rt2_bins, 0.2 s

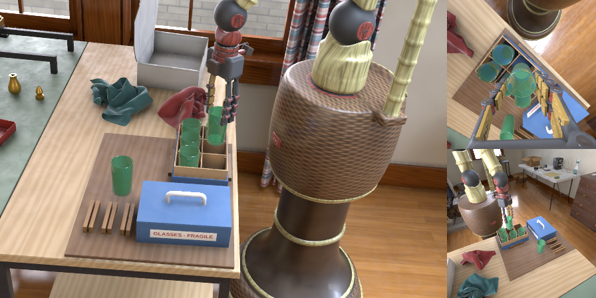R 416 32 962, 0 0 -100, -41 91 0, 56. Camera 928 1211 1729, -34 -75 -57, -93 35 11

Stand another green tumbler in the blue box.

0 128 128 121 128 128 128 153
